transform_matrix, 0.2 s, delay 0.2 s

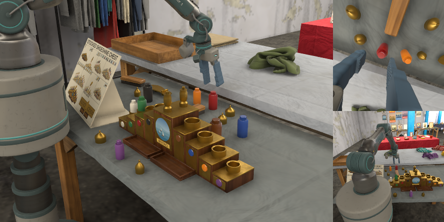R 754 -62 841, 18 5 -98, -29 96 0, 55. Base. Camera -52 -1373 1340, 39 84 -38, 90 -43 -3
matrix: -0.941 -0.290 0.176 0.754 -0.285 0.957 0.051 -0.062 -0.183 -0.002 -0.983 0.841; gripper: 0.055
base: 0.000 0.000 0.000

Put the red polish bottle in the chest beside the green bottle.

matrix: -0.925 -0.325 0.196 0.762 -0.319 0.946 0.064 -0.061 -0.207 -0.003 -0.978 0.823
